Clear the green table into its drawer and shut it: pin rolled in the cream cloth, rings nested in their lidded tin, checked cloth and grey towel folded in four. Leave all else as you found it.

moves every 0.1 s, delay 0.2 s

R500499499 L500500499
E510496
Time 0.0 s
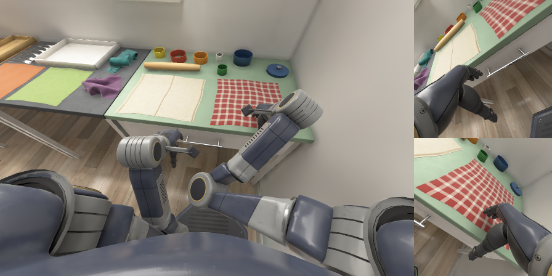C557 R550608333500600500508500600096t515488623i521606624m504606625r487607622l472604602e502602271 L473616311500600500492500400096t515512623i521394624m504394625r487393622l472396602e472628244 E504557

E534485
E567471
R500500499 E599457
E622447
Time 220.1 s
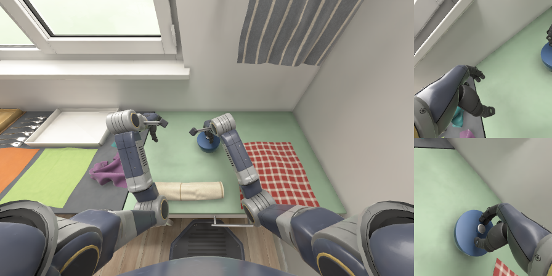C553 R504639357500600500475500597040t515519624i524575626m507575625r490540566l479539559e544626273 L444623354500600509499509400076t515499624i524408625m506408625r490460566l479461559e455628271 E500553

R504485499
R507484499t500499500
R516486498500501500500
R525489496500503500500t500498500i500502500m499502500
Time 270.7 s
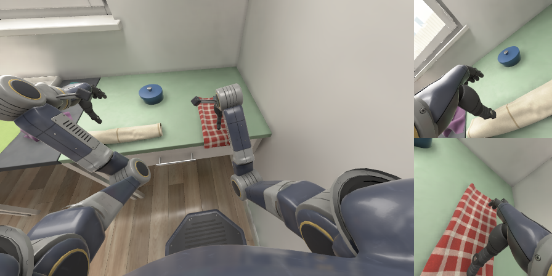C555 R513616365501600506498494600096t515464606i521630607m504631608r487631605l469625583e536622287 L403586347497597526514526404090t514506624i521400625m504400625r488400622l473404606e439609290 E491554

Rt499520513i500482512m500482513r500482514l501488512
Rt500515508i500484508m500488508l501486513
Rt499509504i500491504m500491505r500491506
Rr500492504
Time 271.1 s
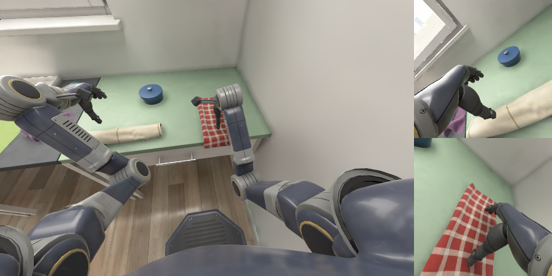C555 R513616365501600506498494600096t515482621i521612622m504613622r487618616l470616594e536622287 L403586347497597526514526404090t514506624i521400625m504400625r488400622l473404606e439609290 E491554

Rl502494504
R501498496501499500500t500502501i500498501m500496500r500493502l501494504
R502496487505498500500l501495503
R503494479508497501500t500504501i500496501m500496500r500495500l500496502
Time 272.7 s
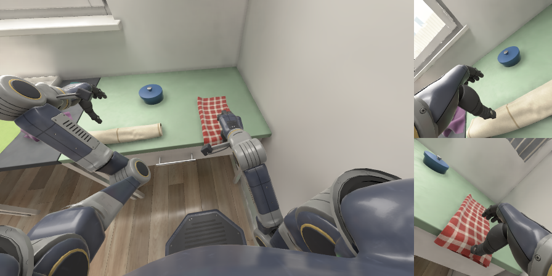C554 R516611338494589545487454588079t515500625i521594625m504594625r487593622l472595607e552633249 L403586347497597526514526404090t514506624i521400625m504400625r488400622l473404606e439609290 E491554

R503513481509500502500t500504500
R503513483509500501500t500504500i500495500m500495500r500496500l500496501
R502513486509500501500t499500500i500500499m499500500
R501513489507500501500t500506500i500497500m500498500r500498500
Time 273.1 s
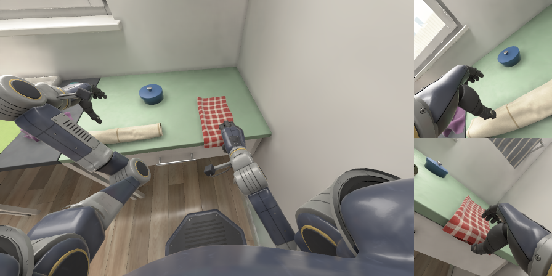C554 R518616330492581558489441580069t515505625i521589626m504589625r487589622l472590609e566625222 L403586347497597526514526404090t514506624i521400625m504400625r488400622l473404606e439609290 E491554

R500513495t499500500i500499500m500499500
R500512501t500507500i500495501m500497500
R500511505t500501500i500499500m500499500
R500509505t501508500i500496500m500498500
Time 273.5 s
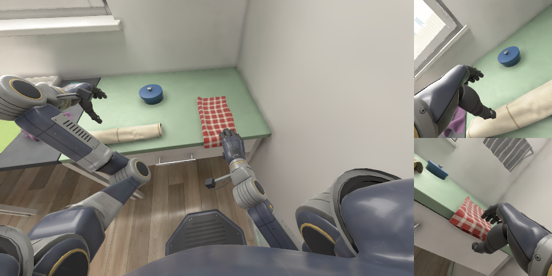C554 R518621328491577563489436576065t515507625i521587625m504588625r487587622l472588609e569620214 L403586347497597526514526404090t514506624i521400625m504400625r488400622l473404606e439609291 E491554

R500505502t500498500i500501500m500499500
Rm499500500
Ri500502500m500501500
hold
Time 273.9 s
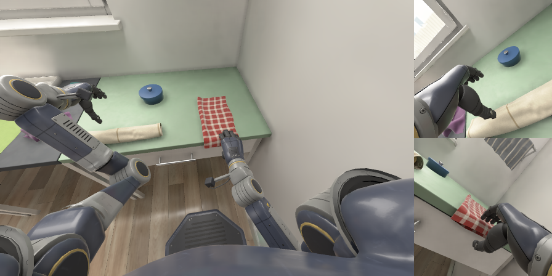C554 R518624330491577563489436576061t515509625i521586626m504586625r487587622l472588609e568620214 L403586347497597526514526404090t514506624i521400625m504400625r488400622l473404606e439609290 E491554

R500500501t500498500i500501500r500501500l500501500
R499503505501500501500m500501500
R498505510
R498503512
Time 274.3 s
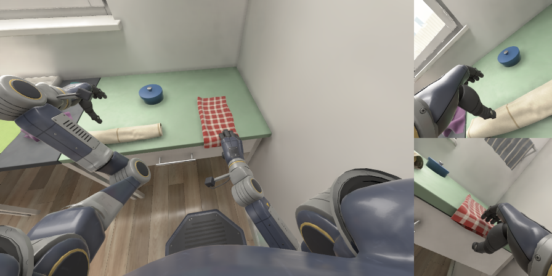C554 R518625330491577563489436576064t515507625i521587626m504587625r487587622l472589609e568620214 L403586347497597526514526404090t514506624i521400625m504400625r488400622l473404606e439609290 E491554

R498500513
R498499513
R498499510r500498500l500498500
R499498504t501505500i500498500m500498500
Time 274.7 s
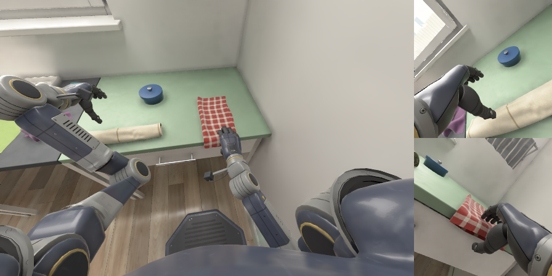C554 R517626336490577564490436576065t515507625i521587626m504587625r487588622l472590609e566623219 L403586347497597526514526404090t514506624i521400625m504400625r488400622l473404606e439609290 E491554

R500497499t500504500i500496500m500495500r500495500l500496500
R501497497
R501497496t500504500i500496500m500495500r500495500l500495500
R501497496i500495500m500496500r500496500
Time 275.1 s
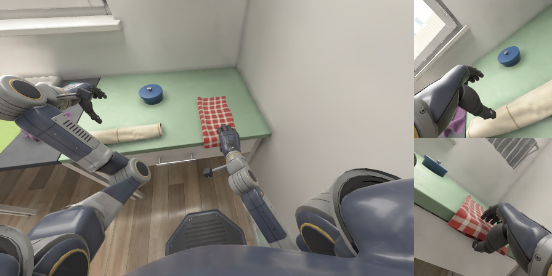C554 R516625338491577564489436576058t515510625i521584626m504583625r487583622l472585609e565625221 L403586347497597526514526404090t514506624i521400625m504400625r488400622l473404606e439609290 E491554

R500498497m500495500r500495500l500495500
R500498497t500503500i500495500m500496500r500496500
R501497497t500504500i500495500m500495500r500495500l500495500
R501497497t500504500i500495500m500496500
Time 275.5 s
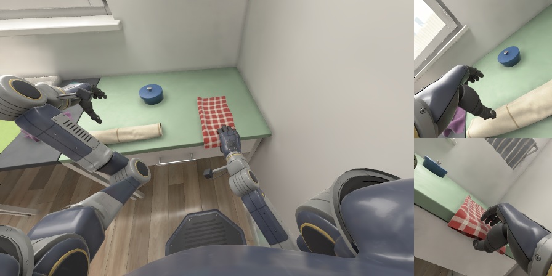C554 R516624337490577564490436576049t515514625i521578626m504578625r487578622l472580609e565625221 L403586347497597526514526404090t514506624i521400625m504400625r488400622l473404606e439609290 E491554

R501497497t500504500i500494500m500495500r500495500l500495500
R501497497t500505500m500496500r500496500
R501498497t500505500i500495500m500495500r500495500l501495500
R501499496t500505500m500496500r500496500
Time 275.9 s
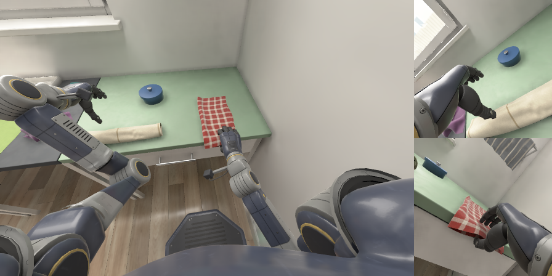C554 R517623336490577564490436576040t515518625i521572626m504573625r487573622l472575609e565624220 L403586347497597526514526404090t514506624i521400625m504400625r488400622l473404606e439609290 E491554

R501499496t500505500i500495500m500495500r500495500l500495500
R500498497t500505500m500496500
R500499497t500506500i500495500m500495500r500495500l500495500
R501499497t500506500m500496500
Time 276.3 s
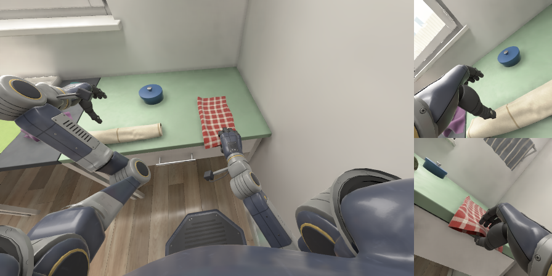C554 R517623334491577564489436576027t515525625i521566626m504567625r487567622l472569609e566624219 L403586347497597526514526404090t514506624i521400625m504400625r488400622l473404606e439609290 E491554

R501499496t500506499i500496499m500499500r500493500l500493500
R501499496t501512497i500492498m500497499r500493500l500493500
R500499497t501518494i500489497m500495498r500494500l500494500
R500499497m500494498
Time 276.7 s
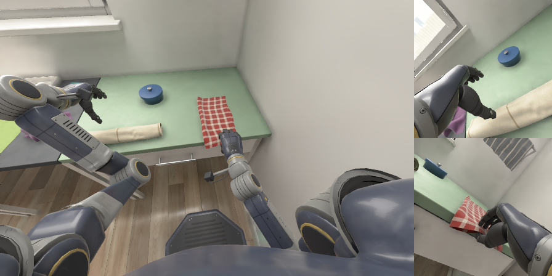C554 R517622333490577564490436576014t516533624i521561625m504563625r487560622l472562609e567623218 L403586347497597526514526404090t514506624i521400625m504400625r488400622l473404606e439609290 E491554

R501500497t501510496i500494498r500498500l500498500
R501501496i499493498m500497500r500498500l500498500
R501499497i499493498m500498500r500498500
Rt501507498m500498500r500498500l500498500
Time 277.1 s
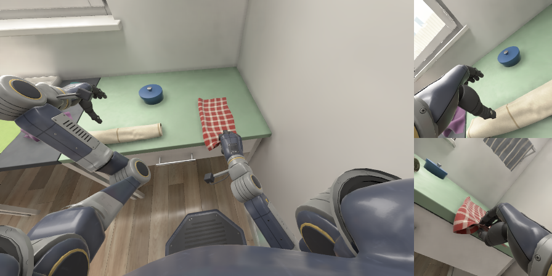C554 R517622332491577564489436576000t516543621i521557624m504558624r487556622l472558609e567622217 L403586347497597526514526404090t514506624i521400625m504400625r488400622l473404606e439609290 E491554

Rt501508497i500492497m500497499r500498500
R500500499t501509497l500498500
Rr500498500
hold
Ri499491497
hold
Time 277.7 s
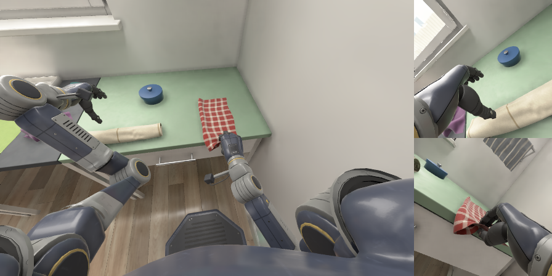C554 R517622332490577564490436576000t516542621i521557625m504557624r487553622l472555609e567622217 L403586347497597526514526404090t514506624i521400625m504400625r488400622l473404606e439609290 E491554

Rt501509497
Rm500497500
Rl501499500
Rt501510497i500490497m500497499r500499500
Rt501510496m500497498r500498500
R501498500t501511496m500496498l500499500
R501493501499500499500i499489496
R500488503498500499500l500499500
R499486506497500499500
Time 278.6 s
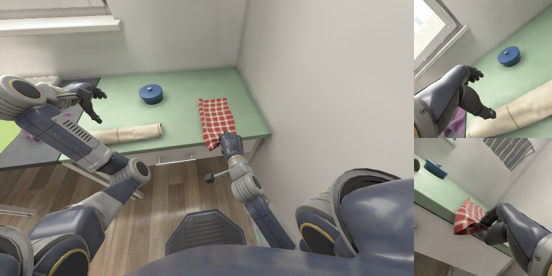C554 R517621332491577563489436576000t516542622i521557625m504556624r487551622l473554609e567623218 L403586347497597526514526404090t514506624i521400625m504400625r488400622l473404606e439609290 E491554

R498486508496500499500
R498485511496500499500
R498485513496500499500
R498485513496500500500
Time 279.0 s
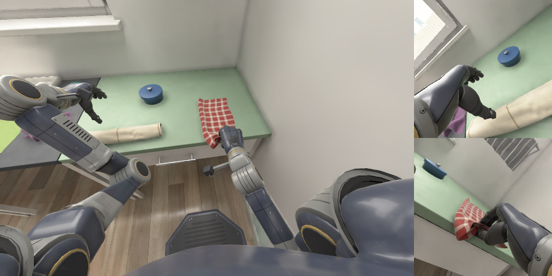C554 R517615336492580559488441580000t516542622i521557625m503555624r487551622l473553609e563628228 L403586347497597526514526404090t514506624i521400625m504400625r488400622l473404606e439609290 E491554

R499485513495500500500
R498485514495500499500
R498485514496500499500
R498485514496500499500
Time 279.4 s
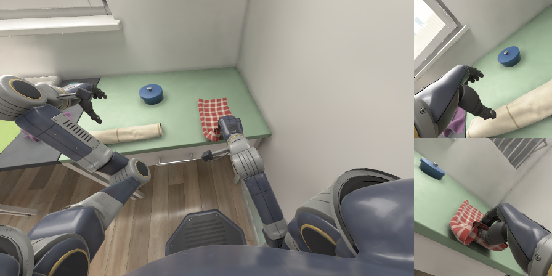C554 R516610341492584554488446583000t516542622i521556625m503555624r487551622l473553609e557632239 L403586347497597526514526404090t514506624i521400625m504400625r488400622l473404606e439609290 E491554

R498485514495500499500
R498486515494500499500
R498486516494500499500
R498486516494500499500
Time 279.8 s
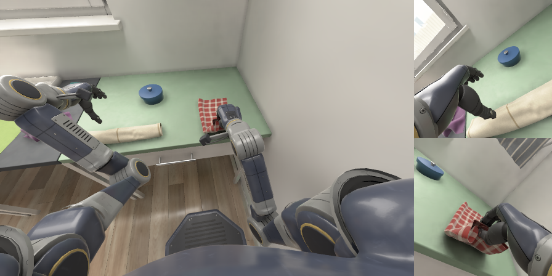C554 R515603348494588546487453587000t516542622i521556625m503555624r487551622l473553609e546632261 L403586347497597526514526404090t514506624i521400625m504400625r488400622l473404606e439609290 E491554

R498487515494500499500
R498487516494500499500
R498488516494500499500
R498491517493500499500
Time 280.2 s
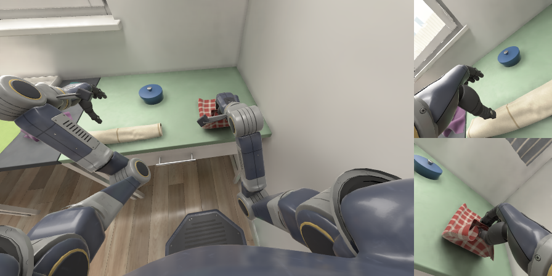C555 R514598355495592538486462591000t516542622i521556625m503555624r487551622l473553609e540627278 L403586347497597526514526404090t514506624i521400625m504400625r488400622l473404606e439609290 E491554

R498494518493500499500
R498496519493500499500
R497499519493500499500
R497503519493500500500
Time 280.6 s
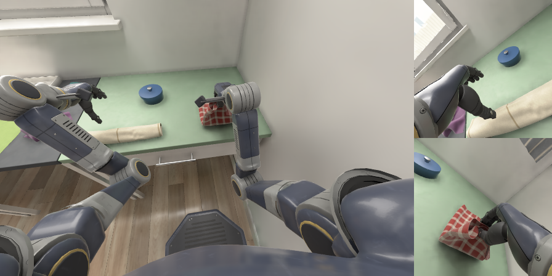C555 R513595363497596527486473595000t516542622i521556625m503555624r487551622l473553609e535620290 L403586347497597526514526404090t514506624i521400625m504400625r488400622l473404606e439609290 E491554

R498506518494500500500m501497499
R499509516494500499500
R498511515494500499500
R498511515495500499500
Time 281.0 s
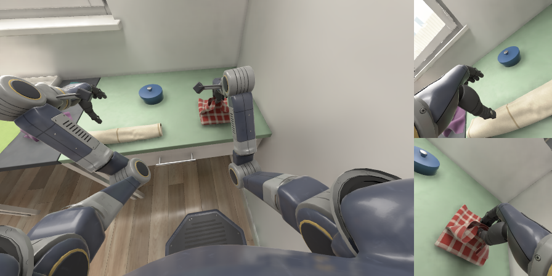C555 R511598371498599517485483597000t516542622i521556625m504555624r487551622l473553609e534615296 L403586347497597526514526404090t514506624i521400625m504400625r488400622l473404606e439609290 E491554

R498511515495501499500
R498511515495501499500
R498510514495500499500
R499510512495500499500
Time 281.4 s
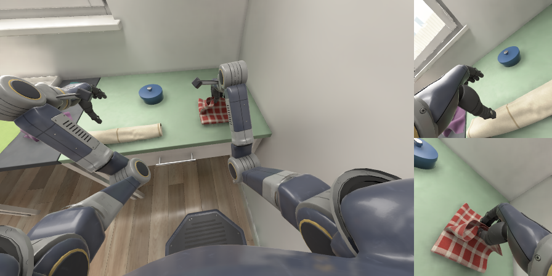C555 R510603378499600508486492599000t516542622i521556625m504555624r487551622l473553609e533612300 L404586347497597526514526404090t514506624i521400625m504400625r488400622l473404606e439609290 E491554

R499510511496500500500
R499510511496500500500
R499510511496500499500
R499510511496500499500
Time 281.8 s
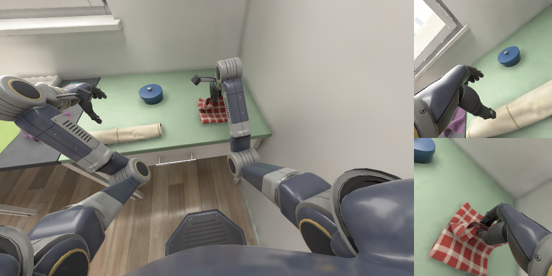C555 R510608383500600501486499599000t516542622i521556625m504555624r487551622l473553609e532609303 L404586346497597526514526404090t514506624i521400625m504400625r488400622l473404606e439609290 E491554

R499509509496500500500
R499504505
R500500501
hold
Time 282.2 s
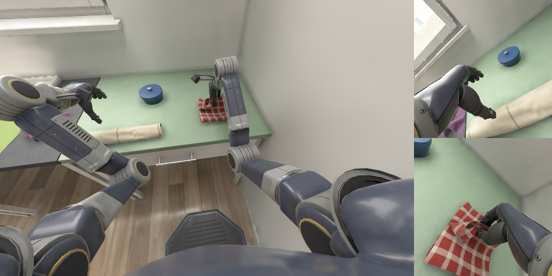C555 R509612387501600495486505599000t516542622i521556625m504555624r487551622l473553609e532606305 L404586346497597526514526404090t514506624i521400625m504400625r488400622l473404606e439609290 E491554

hold
hold
hold
R500502501497500499500
R500504503493500499500
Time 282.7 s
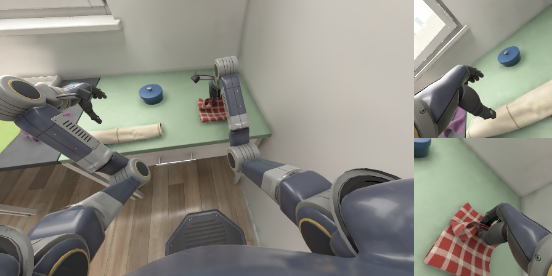C555 R509612387501600495486505599000t516542622i521556625m504555624r487551622l473553609e532606305 L404586346497597526514526404090t514506624i521400625m504400625r488400622l473404606e439609290 E491554

R500505505492500499500
R500505505492500499500
R500505504493500499500
R500505504493500499500
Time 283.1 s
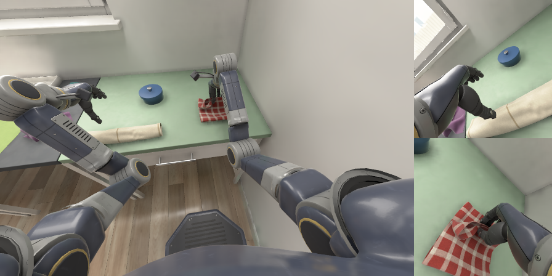C555 R509614388502599487486513598000t516542622i521556625m504555624r487551622l473553609e531603308 L404586346497597526514526404090t514506624i521400625m504400625r488400622l473404606e439609290 E491554

R500505505492500499500
R500505505492500499500
R500505504493500499500
R500505504494500499500
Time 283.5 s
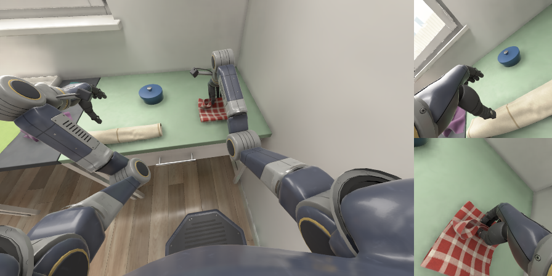C555 R509616390504596474486527595000t516542622i521556625m504555624r487551622l473553609e531594313 L404586346497597526514526404090t514506624i521400625m504400625r488400622l473404606e439609290 E491554

R501502502496500499500
hold
hold
hold
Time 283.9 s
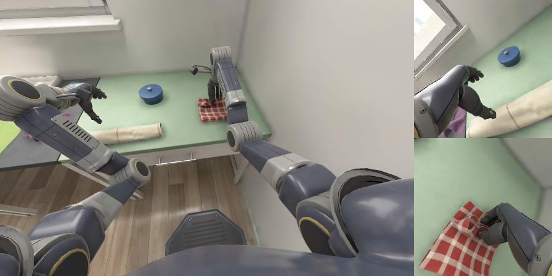C555 R509618391505594466486535593000t516542622i521556625m504555624r487551622l473553609e530590316 L404586346497597526514526404090t514506624i521400625m504400625r488400622l473404606e439609290 E491554

hold
R500500501502500501500
R499499502504501501500t501508497i499492497m500498499r500501500l500501500
R499499503505501501500t499500500i500498499m500502500r500505500l499506500
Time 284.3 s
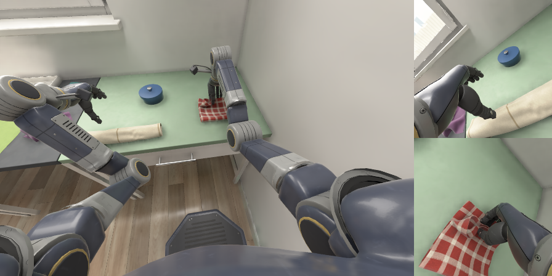C555 R509618391505594466486534593000t516542622i521556625m504555624r487551622l473553609e531590315 L404586346497597526514526404090t514506624i521400625m504400625r488400622l473404606e439609290 E491554

R499498504505500501500t499492502i500504500m500506501r500508499l498510500
R500499503505500501500t499489502i500506500m500507501r500508499l500509500
R500499503505500501500t499490502i500506500r500507500l501506500
R500499504505500500500t500492501i500506500m500505500r500507501l501506500
